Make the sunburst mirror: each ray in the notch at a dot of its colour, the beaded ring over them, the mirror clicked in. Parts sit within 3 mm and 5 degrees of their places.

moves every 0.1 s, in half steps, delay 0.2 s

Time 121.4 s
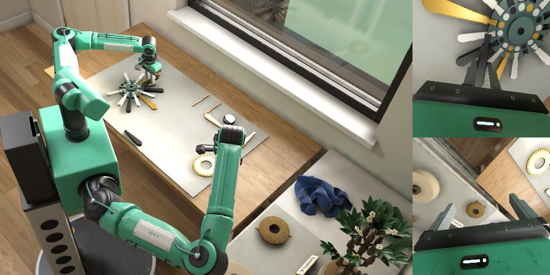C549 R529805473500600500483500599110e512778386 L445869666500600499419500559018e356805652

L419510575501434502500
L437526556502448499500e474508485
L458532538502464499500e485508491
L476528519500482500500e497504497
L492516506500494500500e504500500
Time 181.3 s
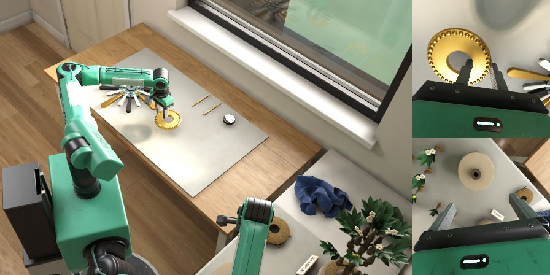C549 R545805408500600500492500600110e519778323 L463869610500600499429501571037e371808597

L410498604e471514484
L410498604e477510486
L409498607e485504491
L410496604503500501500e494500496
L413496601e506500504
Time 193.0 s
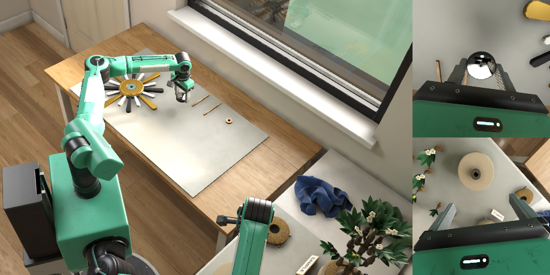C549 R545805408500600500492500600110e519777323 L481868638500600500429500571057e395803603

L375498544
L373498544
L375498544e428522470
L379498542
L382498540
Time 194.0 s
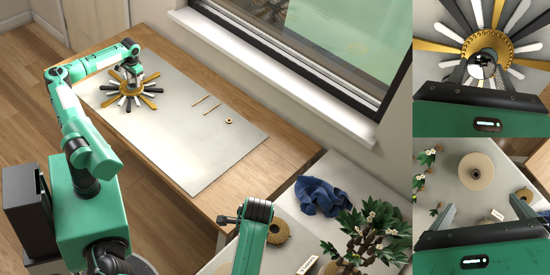C549 R544805408500600500492500600110e519778323 L426869659500600499429501571057e362810593

L497502499e503500503
Le503498503
hold
hold
hold
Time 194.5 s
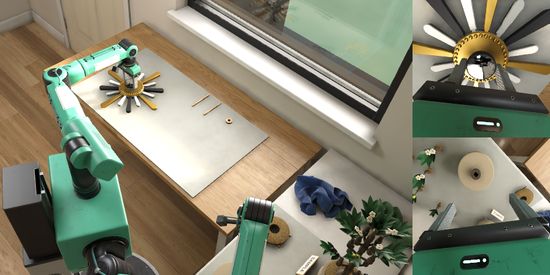C549 R545805408500600500492500600110e519778323 L424872659500600500429500571057e361812592

hold
hold
L500496496
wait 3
L499498498
L499502498
L499506498
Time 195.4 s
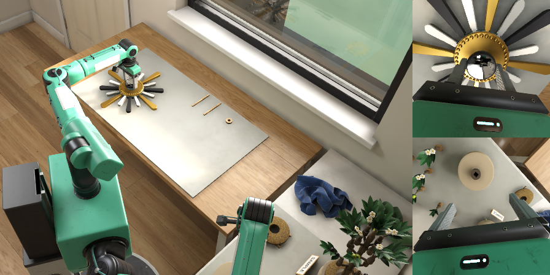C549 R545805408500600500492500600110e519778323 L424872659500600500429500571057e360812592

L499508498
L499510498
L499508498
L499504498
L499502498
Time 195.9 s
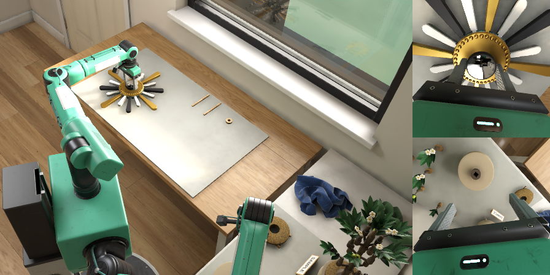C549 R545805408500600500492500600110e519778323 L424874659500600500429500571057e361811592

hold
hold
hold
L498502496
L498506496
L499510498
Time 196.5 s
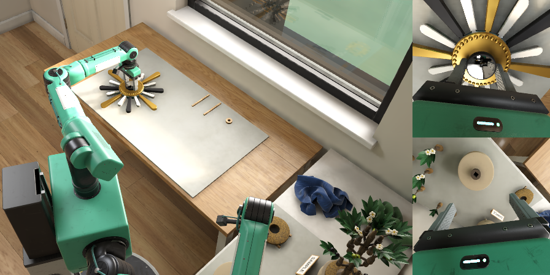C549 R545805408500600500492500600110e519778323 L424875659500600500429500571057e361811592

L499516498
L499520498
L499522498
L498522496
hold
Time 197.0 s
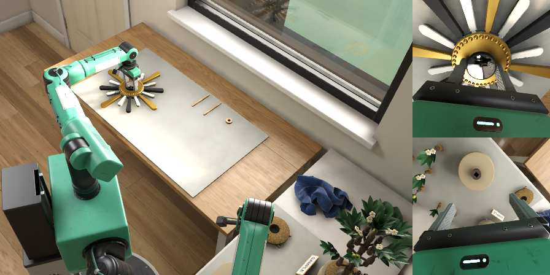C549 R544805408500600500492500600110e519778323 L424876659501600500429500570057e361811592

L498516496
L498508496
L498502496
L498496496
hold
hold
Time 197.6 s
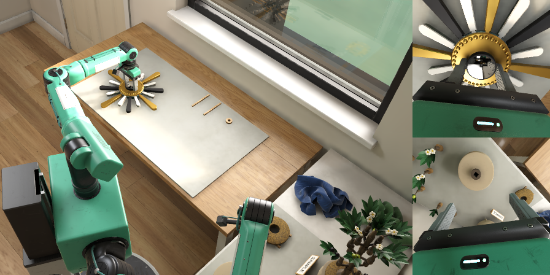C549 R545805408500600500492500600110e519778323 L424876659500600500429500571057e361811592

hold
L501496497500500500528
hold
hold
hold
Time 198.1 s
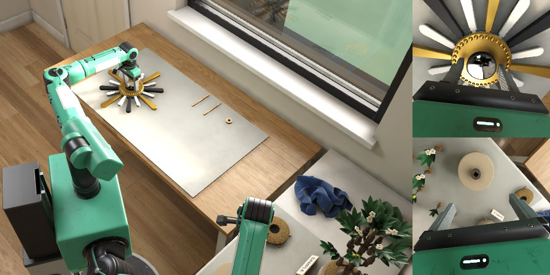C549 R545805408500600500492500600110e519778323 L424875659500600500429500571085e361811592

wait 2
L498496496
L498492496
L497486499
L497472499
L498456496
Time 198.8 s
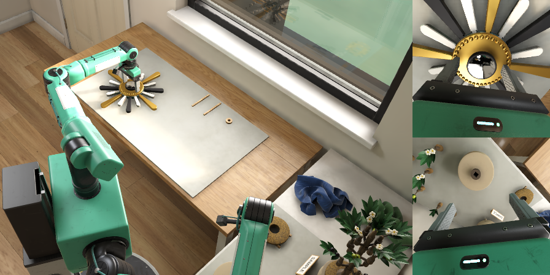C549 R545805408500600500492500600110e519778323 L424874659500600500429500571085e361811592

L499438492
L498426486
L497420473e491510493
L497420462
L495422454
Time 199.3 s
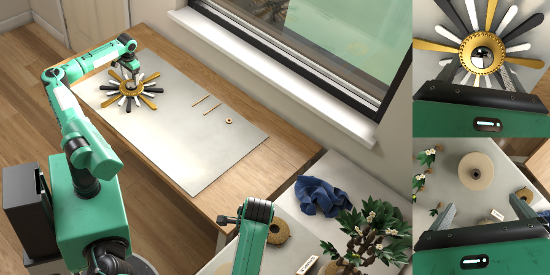C549 R545805408500600500492500600110e519778323 L424859657500600500429500571085e359812591

L494426452
L495444463
L497466477
L497484488
hold
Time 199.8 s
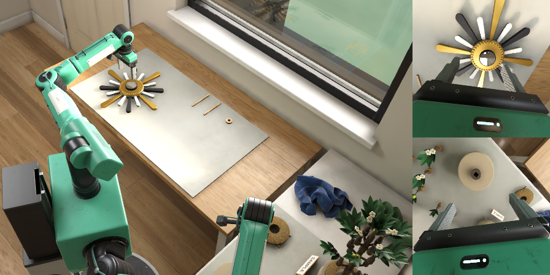C549 R545805408500600500492500600110e519777323 L423843647500600500429500571085e355813589

hold
hold
hold
hold
hold
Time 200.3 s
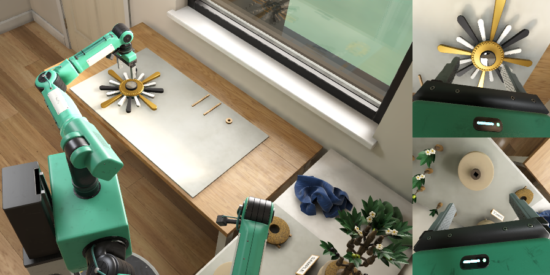C549 R545805408500600500492500600110e519777323 L422843647500600500429500571085e355813589

hold
hold
hold
hold
hold
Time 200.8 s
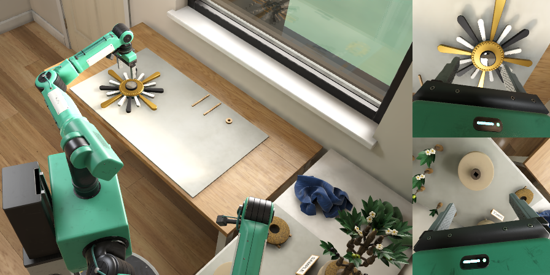C549 R545805408500600500492500600110e519777323 L422843647500600500429500571085e355813589

done
